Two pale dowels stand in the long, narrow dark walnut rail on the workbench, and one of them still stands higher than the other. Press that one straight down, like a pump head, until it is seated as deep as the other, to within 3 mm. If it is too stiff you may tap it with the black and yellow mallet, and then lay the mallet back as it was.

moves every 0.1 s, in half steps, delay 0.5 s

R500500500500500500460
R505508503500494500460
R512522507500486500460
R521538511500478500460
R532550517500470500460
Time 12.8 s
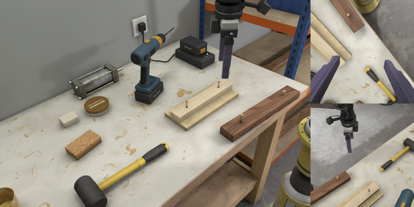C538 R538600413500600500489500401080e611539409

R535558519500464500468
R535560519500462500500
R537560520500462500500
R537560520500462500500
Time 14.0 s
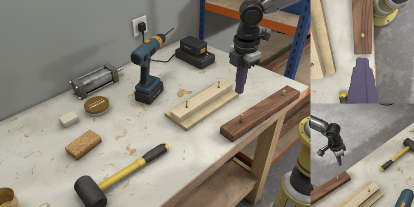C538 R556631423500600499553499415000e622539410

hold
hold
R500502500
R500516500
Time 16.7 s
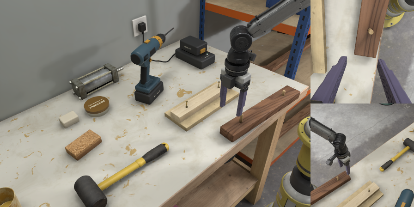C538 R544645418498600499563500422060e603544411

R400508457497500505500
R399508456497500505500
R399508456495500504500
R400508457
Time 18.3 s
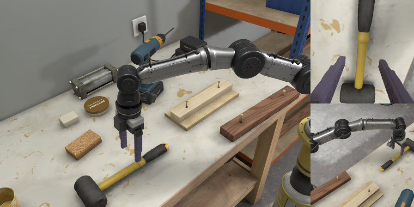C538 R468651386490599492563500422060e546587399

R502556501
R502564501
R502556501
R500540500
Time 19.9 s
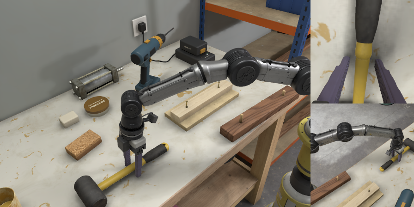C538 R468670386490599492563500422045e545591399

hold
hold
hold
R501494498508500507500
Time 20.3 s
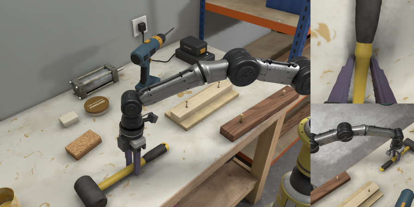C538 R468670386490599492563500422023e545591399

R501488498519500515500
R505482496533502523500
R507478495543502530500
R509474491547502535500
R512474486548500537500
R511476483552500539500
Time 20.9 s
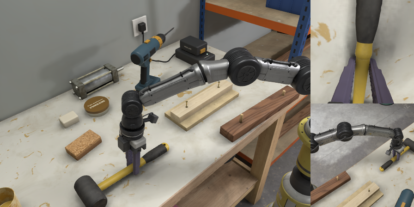C538 R468669385486599497562506422023e547587396

R513478480553500540500
R516478479556500539500
R517476477558498540500
R522458485557496533500
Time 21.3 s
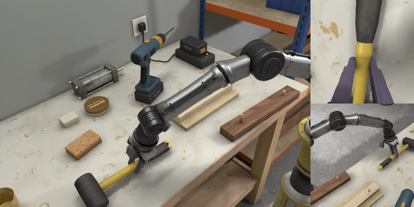C538 R470666384467591525556540427023e555580388

R531426497553494520500
R543398512548494503500
R556386526546496486500
R566386533551498473500
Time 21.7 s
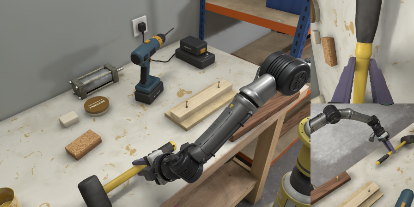C538 R473661380444560557536580451023e562583373

R571386529556498464500
R572386523561500454500
R572388514565504447500
R566396508567508439500
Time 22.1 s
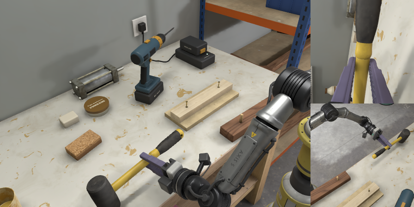C538 R482644380434522572527596496023e570580367

R553410506566510433500
R541430509561510429500
R529452513556510421500
R523476521551512418500
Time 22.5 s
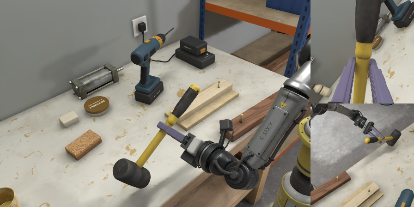C538 R496622386437510577552579532023e579568371

R521500528549512417500
R526524537548510415500
R533544545547510414500
R545562556545512413500
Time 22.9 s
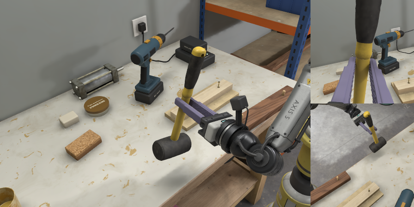C538 R509602388446501584584509554023e587558374

R558576565540512413500
R562574566534510421500
R560564557525508436500
R550548543519506453500
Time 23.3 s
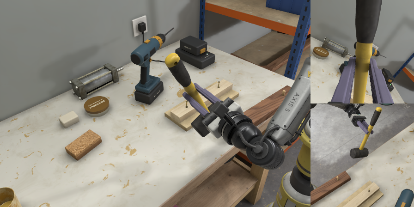C538 R514604395454500589570438536023e586557375

R537532529513506468500
R520516518508504481500
R508506507
R502500501
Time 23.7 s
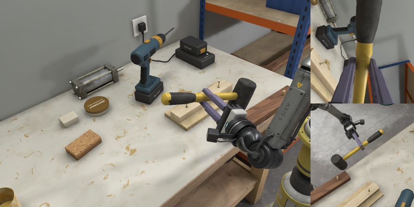C538 R525618407461500592526404511023e584559375

R500498500502500496500
hold
hold
R504472497521492475500
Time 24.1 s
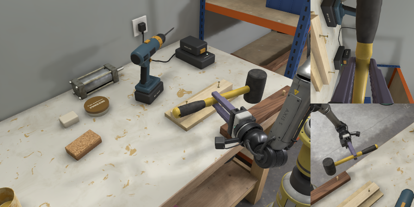C538 R533626414464500593502400501023e583561376

R499472493531486460500
R459596483486488492500
R425708475443496530500
R479562493485500508500
R550348513546498470500
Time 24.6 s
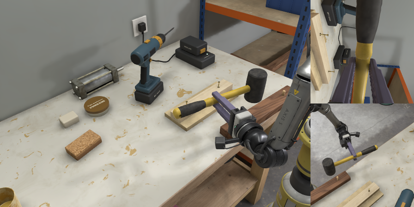C538 R533625414464499593499400499023e583561376

R522426505517498489500
R450644487454500525500
R468594492473500517500
R542370511540500476500
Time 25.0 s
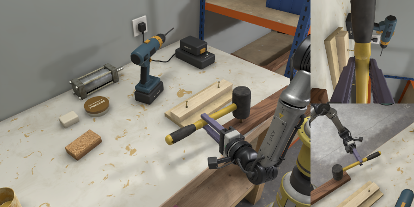C538 R525647411457510590497400509025e575571371

R535394507530500482500
R462614491467500519500
R458626489464500521500
R529410509529500484500
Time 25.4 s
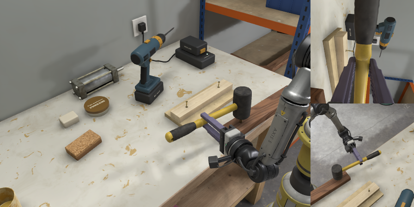C538 R524646411456511589497401511025e575570371

R546362511540498476500
R482554495484500509500
R449656486453500527500
R505490503506500497500
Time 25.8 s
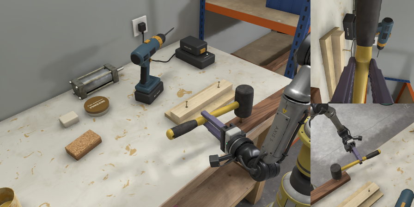C538 R524645411456510589497401510025e574571371

R554336513550498470500
R512466504507500495500
R444664486450500530500
R474580493479500514500
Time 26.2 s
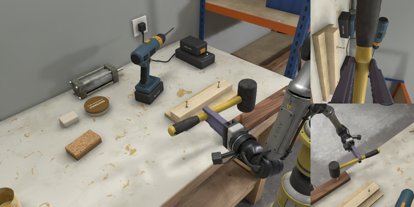C538 R525643411455509589496400508023e578567372

R548360512544500474500
R537392511528500481500
R464608492467500519500
R452644488460500524500
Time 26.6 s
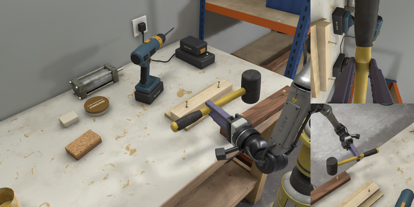C538 R524644411454510588498401510024e575570371

R521442507520500488500
R551348514545500472500
R496512498496500503500
R445666484451500528500
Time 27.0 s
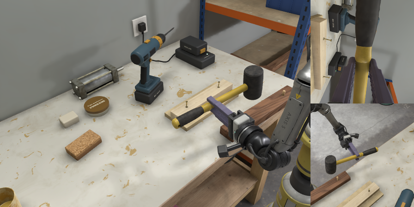C538 R528632412454503589491400499023e582562374

R489536499491500504500
R551340514547500471500
R526426507520500488500
R452644488457500525500
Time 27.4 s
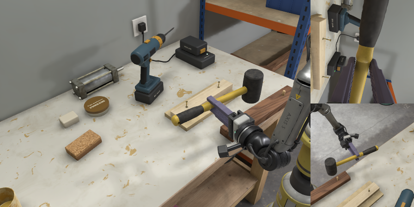C538 R527634411454504589491400500023e580565373

R462616491469500520500
R537396511534500480500
R548362512538500475500
R482558495481500510500
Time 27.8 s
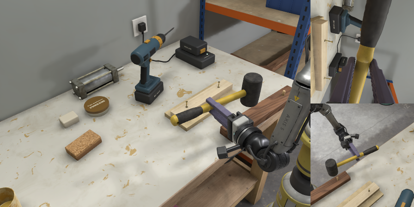C538 R530627412454499589488401493024e582563374

R447658485453500527500
R505490503506500497500
R553336515550500470500
R510468503509500496500
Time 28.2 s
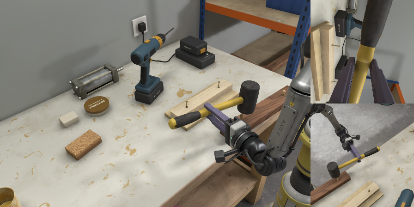C538 R529629412454500589489401495025e579565373

R444664486451500528500
R476578494477500513500
R548358512544498474500
R537390511531500480500
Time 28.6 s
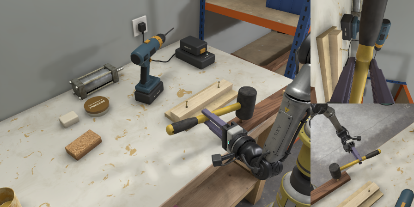C538 R530629412453499589488401493025e582562374

R464606492467500519500
R452642488459500525500
R521442507520502488500
R552346512545500472500
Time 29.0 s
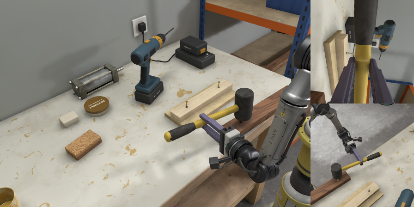C538 R526639411453506588493400503025e575570371

R496510498497498501500
R444666486451500528500
R489538499490502506500
R551340514547500471500
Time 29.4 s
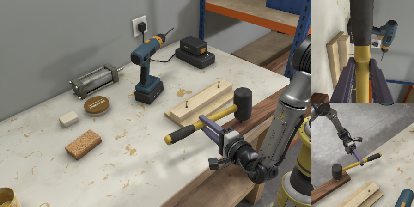C538 R527637412453505588493400502025e578567372

R526426507521498486500
R452644488457500525500
R462614491469502520500
R537394511534500480500
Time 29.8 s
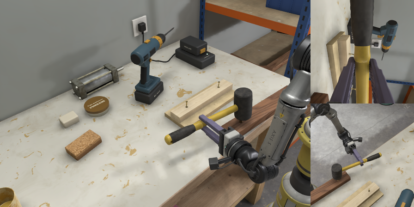C538 R525642411453508588495400506023e576569371

R567316518548504474500
R542414516510518507500
R512506507482522529500
R501518503488514518500
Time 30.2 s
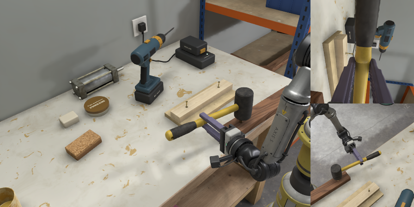C538 R523647411453511587497401511025e576569371

R499504502498504504500
hold
hold
R498480499519486474500
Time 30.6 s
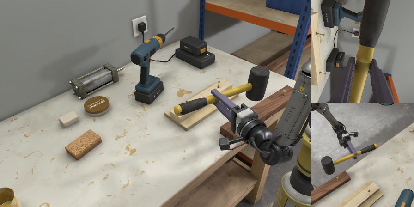C538 R533625414462500592499400499025e583560376

R489484494528474461500
R456594485488478493500
R426706478443494530500
R473580492477502513500
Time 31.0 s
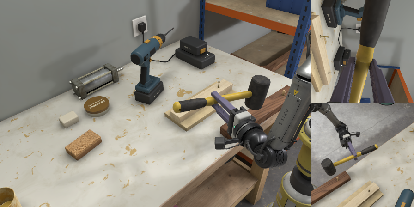C538 R533626414463500593502400501025e583561375

R546362511544500469500
R538392509529498479500
R468600492471502516500
R456634490462502525500
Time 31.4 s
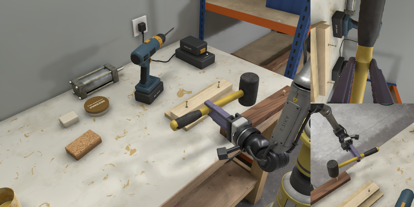C538 R523645411451509587499400510025e575571371

R520442509522502489500
R550350513547500471500
R498508499496500503500
R447660485450500530500
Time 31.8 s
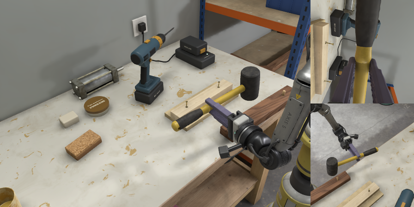C538 R527634412450504587490400499023e582562375

R489534499490502506500
R551342514548500469500
R526428507520500488500
R454638489458500527500
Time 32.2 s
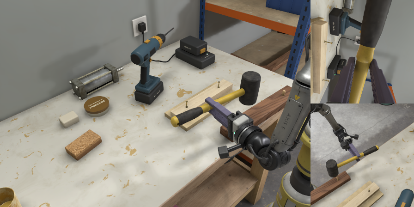C538 R527635412451504587491400500023e579565373

R464610492469502520500
R535398510534500480500
R546366511540500476500
R482556495484500509500
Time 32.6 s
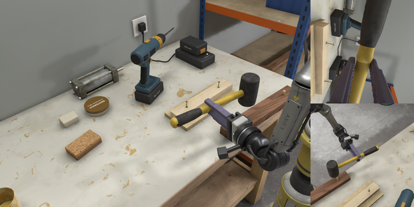C538 R529628413451500587487401493024e581563374

R449652486453500527500
R505490503506502497500
R552340512550500470500
R512468504507500495500
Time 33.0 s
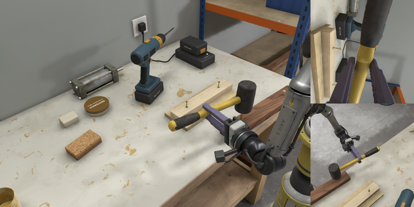C538 R529630413451500587488401494025e582562375

R446658487450500530500
R476576494479500514500
R546364511544500474500
R535396510531500480500
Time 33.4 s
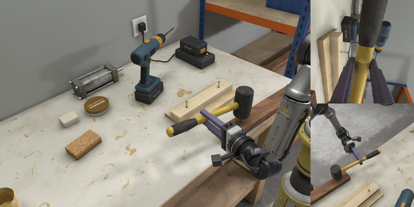C538 R529630413451500587488401493025e582563374

R465602493468500517500
R454638489460502524500
R519444506520502488500
R551350512544500474500
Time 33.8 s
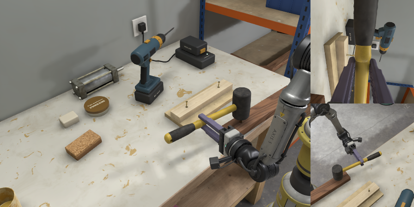C538 R528633412451502587490401496026e580564374

R498510499496498503500
R446662487453500529500
R489534499490502506500
R551342512547500471500
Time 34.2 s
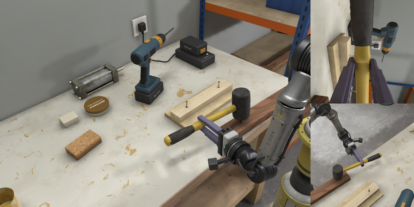C538 R523645412451509587495400507024e574572371

R524428506520500488500
R454640489457500525500
R465610493469500520500
R535398510534500480500
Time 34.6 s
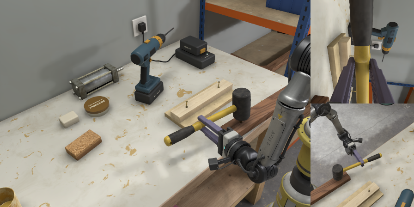C538 R522648411451511587497401510025e574572371

R546366511540500476500
R482556495483500511500
R449652486453500527500
R505490503505502496500
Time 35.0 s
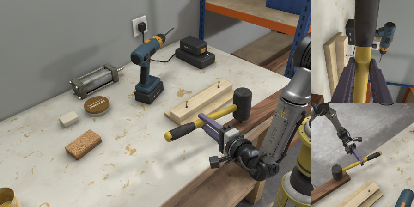C538 R522648411451511587497401511025e575570372

R552340512548500469500
R512468504510500494500
R446658487453500529500
R476576494479500514500
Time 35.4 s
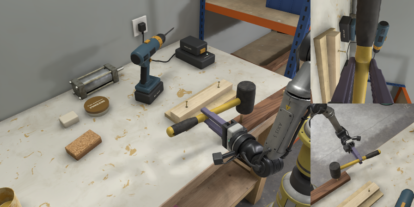C538 R524644411451509587496400508023e577567373

R546364511544500474500
R537394511531500480500
R466602491467500519500
R454636489460500524500
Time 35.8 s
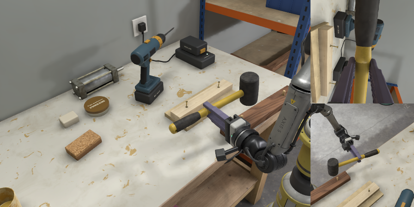C538 R523646412451510587497401510024e574571371

R521442507521500486500
R551350514547500473500
R496510498496500503500
R447662485451502528500
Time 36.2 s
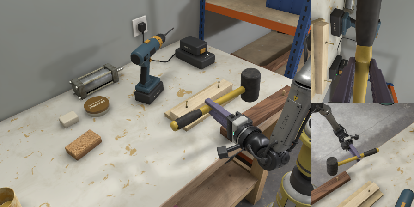C538 R524642412451508587495400507023e576568372

R489534499493502505500
R554336513550500470500
R560342515537512486500
R532454508493526521500
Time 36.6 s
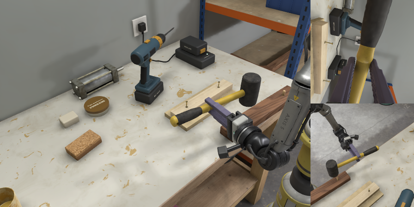C538 R526636412451504587491400500023e579566373

R511508501480520528500
R503506499
R500500500500502500500
hold
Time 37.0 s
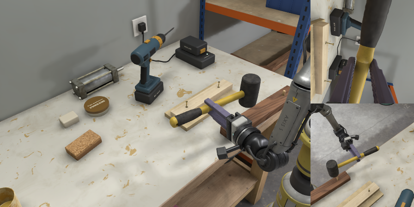C538 R531624414455497589488401491024e584560376

R500498500503498495500
R496484498517486477500
R491478495530474462500
R464574487496478486500
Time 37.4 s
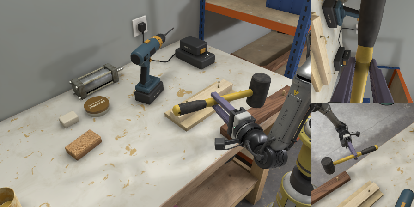C538 R532626414464500593502400501024e582561375

R427700479445492527500
R460618490465500518500
R535398510534500475500
R546366511537498477500
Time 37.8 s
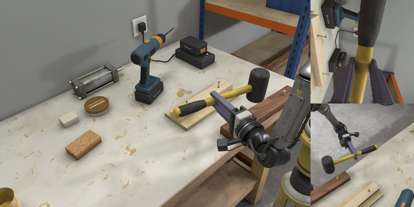C538 R531623413454496588488401489024e585559376

R484554496484500509500
R450650487455502528500
R505490503506502497500
R551342514550500470500
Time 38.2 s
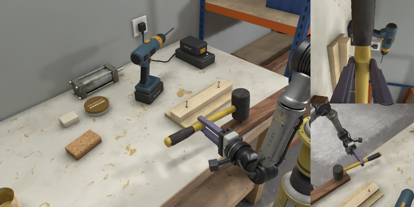C538 R526636412450504587491400500025e579566373

R510466503509500496500
R447656485450500530500
R478576495477500513500
R545364513544500474500
